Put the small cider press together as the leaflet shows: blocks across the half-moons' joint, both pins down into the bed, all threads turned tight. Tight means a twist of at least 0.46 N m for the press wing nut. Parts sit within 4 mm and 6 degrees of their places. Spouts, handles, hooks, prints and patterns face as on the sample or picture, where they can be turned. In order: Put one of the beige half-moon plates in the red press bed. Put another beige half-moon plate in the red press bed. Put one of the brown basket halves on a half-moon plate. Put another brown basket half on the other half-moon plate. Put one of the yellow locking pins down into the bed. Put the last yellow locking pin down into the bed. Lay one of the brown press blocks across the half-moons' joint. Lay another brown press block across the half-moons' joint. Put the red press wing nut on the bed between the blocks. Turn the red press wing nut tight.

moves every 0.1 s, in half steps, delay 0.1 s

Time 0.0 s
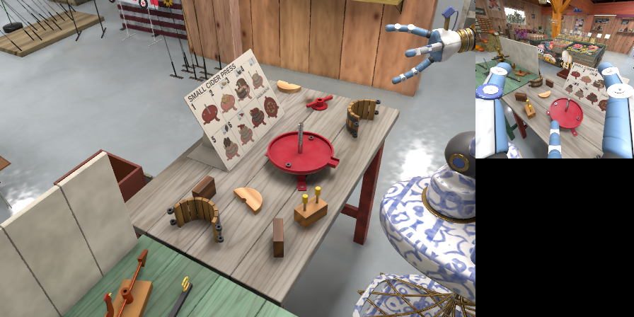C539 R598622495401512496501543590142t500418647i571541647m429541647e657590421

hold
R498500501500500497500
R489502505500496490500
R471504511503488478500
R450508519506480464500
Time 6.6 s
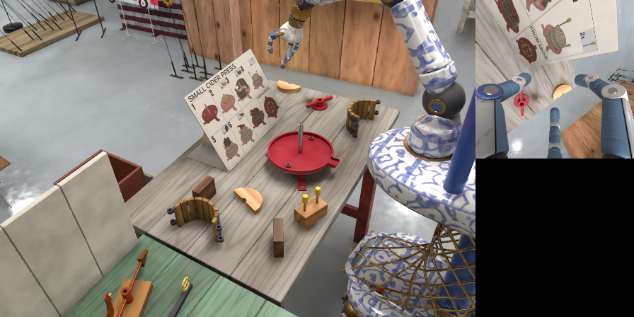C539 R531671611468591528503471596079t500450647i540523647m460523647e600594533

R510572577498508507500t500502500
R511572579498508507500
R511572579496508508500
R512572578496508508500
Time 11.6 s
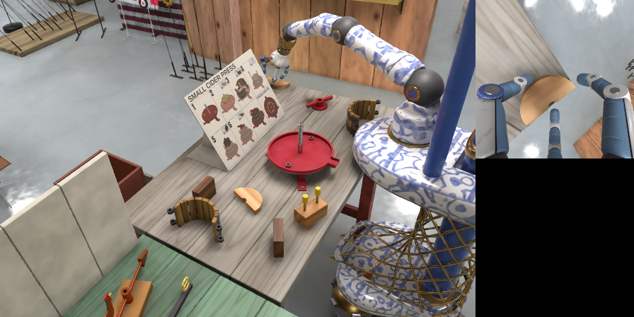C539 R525722666470592524518480596079t500452647i542524647m459524647e583641584

R498516497
hold
hold
hold
Rt500514500i494497500m512493500
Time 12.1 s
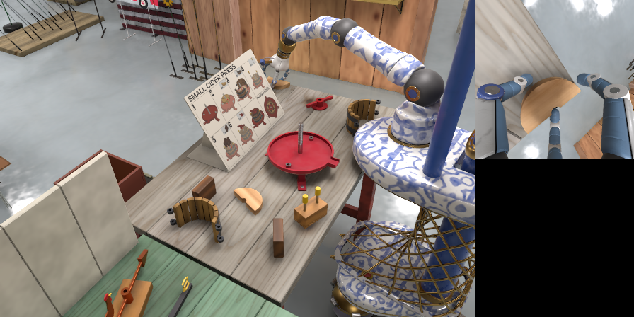C539 R524724666470592524518480596079t500452647i542524647m459524647e583642584

hold
Ri495497500
Rt500505499m505497499
Rt500507499m507495499
Rt500508498m509493498
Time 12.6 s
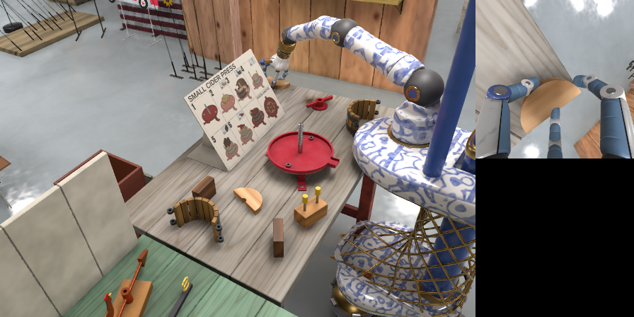C539 R524724666470592524518480596060t500464647i536521647m468519647e583642584

Rt500510497m510491497
Rt500510497m511489496
Rt500510497m512486496
Rt500510497m512484495
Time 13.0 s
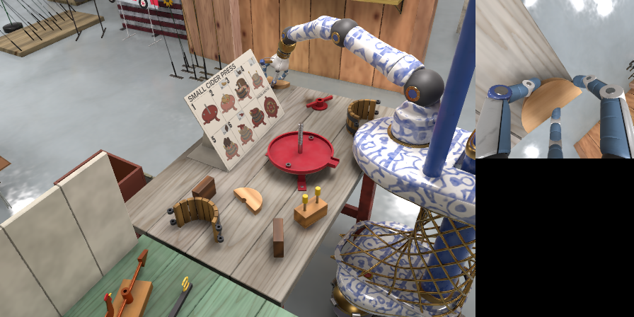C539 R524724666470592524518480596058t500466647i536521647m470520647e583642584

hold
hold
R502480499
R504458495502496499500
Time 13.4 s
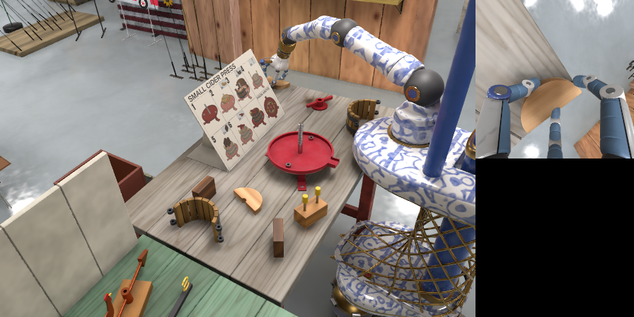C539 R524722666470592524518480596058t500465647i536521647m470518647e583641584

R515446479507482492500
R527446465511468487500
R534454455513460483500
R533466451514456482500
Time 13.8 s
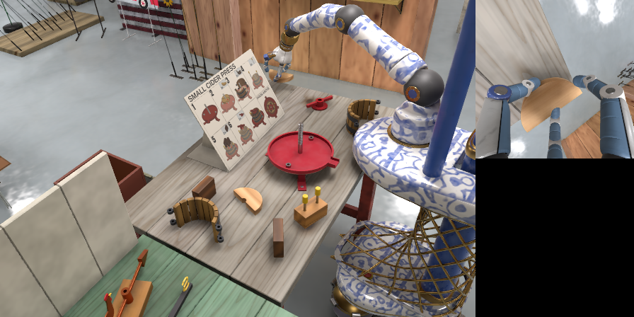C539 R530711659472593526496472596058t500465647i536521647m470518647e586624578

R528474450511454482500
R527478453511456482500
R524482452511454482500
R523484451510454480500
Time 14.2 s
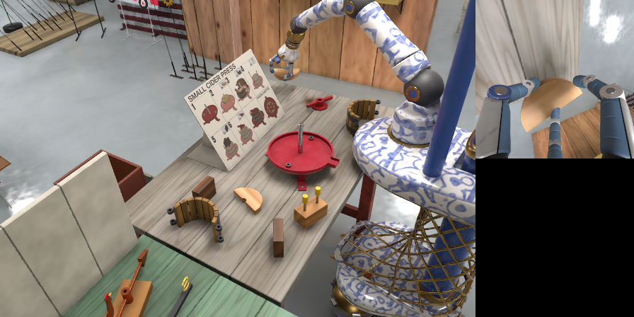C539 R536707649476593526461466585058t500465647i536521647m470518647e591612572

R519486451510456480500
R517488453510456480500
R514490452509456481500
R512490452509456481500
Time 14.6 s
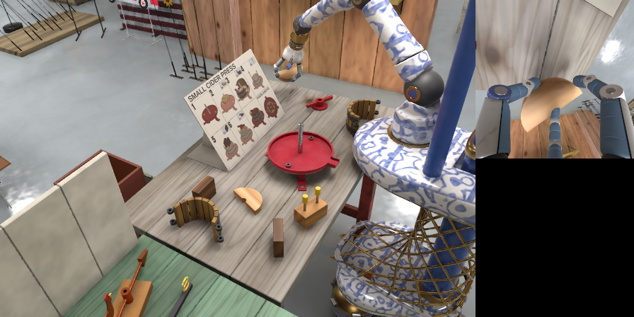C539 R540704638480594527430468563058t500465647i536521647m470518647e593603565

R509490451509454481500
R507490452509454481500
R506492454509456481500
R503492450509454481500
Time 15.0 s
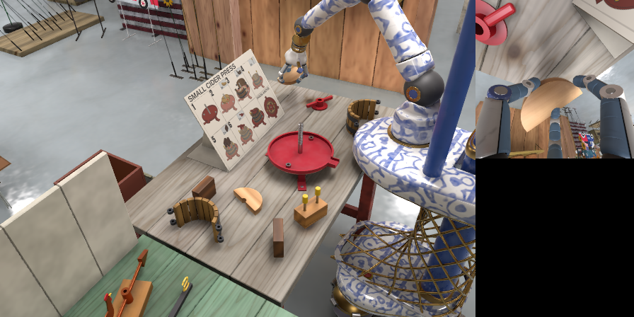C539 R542702628484595528409475533058t500465647i536521647m470518647e595598559

R502494452506454481500
R503494453506456481500
R499494451506454481500
R496494451506454481500
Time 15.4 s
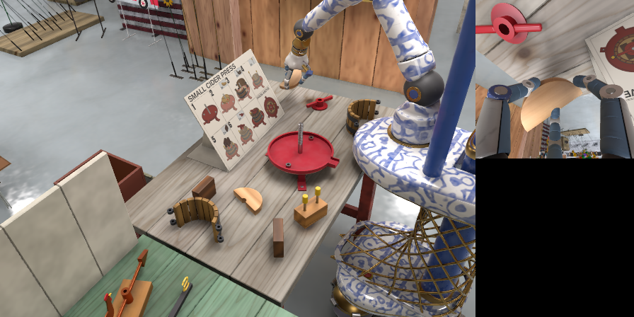C539 R542701617488595528401489497058t500465647i536521647m470518647e596594554

R496494454506456481500
R494496452505456479500
R493496450503454480500
R492496452503454480500
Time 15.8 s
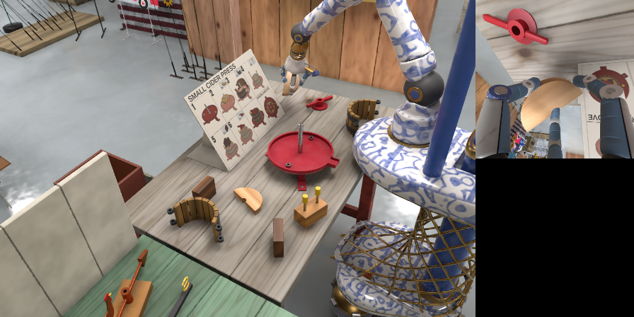C539 R541700606493596529407504463058t500465647i536521647m470518647e597591549

R492496452503454480500
R489496451503454480500
R489496451501454482500
R487496452501454482500
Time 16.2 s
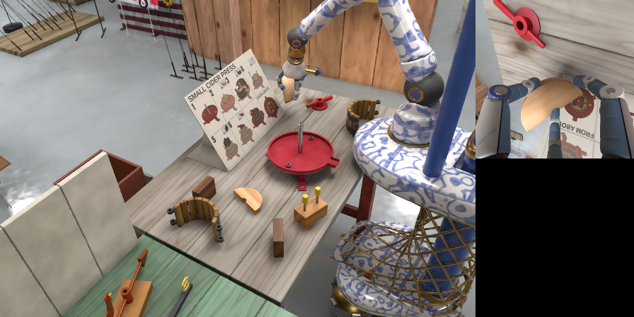C539 R539699596497596529427518434058t500465647i536521647m470518647e596590545

R487496452501454482500
R487498452501454482500
R488498454500456480500
R487496452500456480500
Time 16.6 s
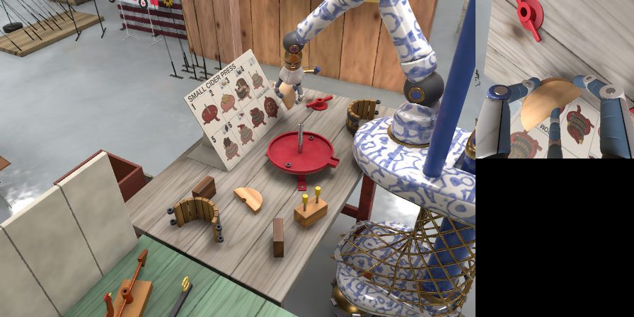C539 R536699586500595530454526415058t500465647i536521647m470518647e595589543

R484496452500454480500
R484498452499454481500
R484498452499454481500
R486498451497454480500
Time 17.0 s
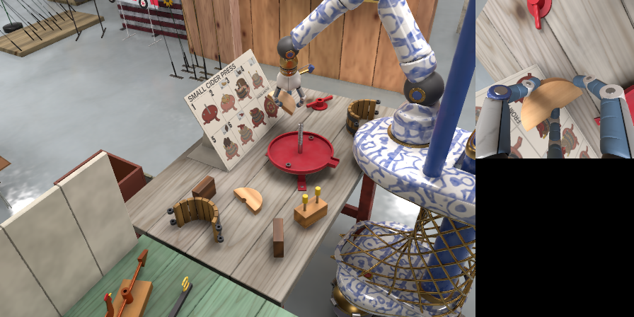C539 R533699574505595531495531405058t500465647i536521647m470518647e593590541

R487498452497456480500
R486500453496454481500
R486500453496456481500
R487498452496456481500
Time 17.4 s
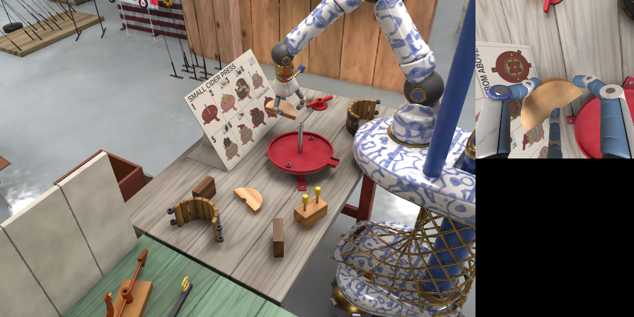C539 R530698564509595531532527409058t500465647i536521647m470518647e589591540

R487498452496454481500
R487500452495454479500
R487500452495456479500
R490500453493456480500
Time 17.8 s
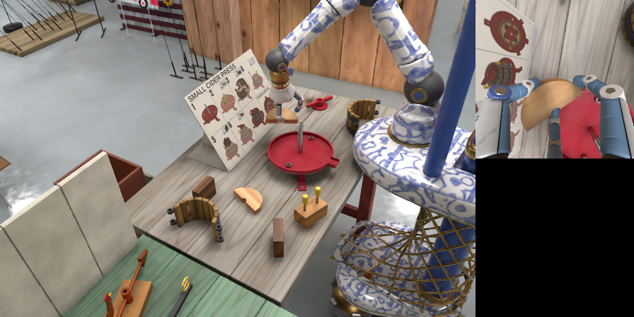C539 R527698555513594531561517423058t500465647i536521647m470518647e586593540

R493500453493456480500
R490502453493456480500
R490504453493456480500
R493504453491456482500
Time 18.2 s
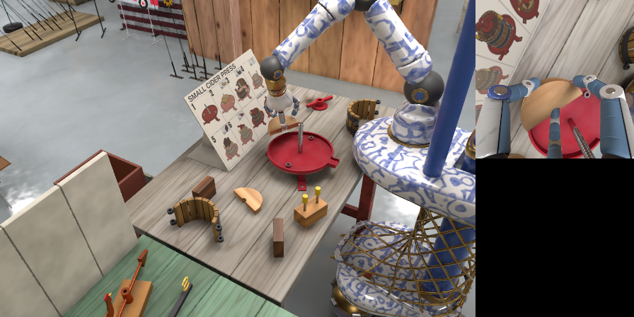C539 R525699543517593532588500452058t500465647i536521647m470518647e581597539

R494506452490456480500
R498510454490458480500
R498516460493462483500
R499518468493470488500
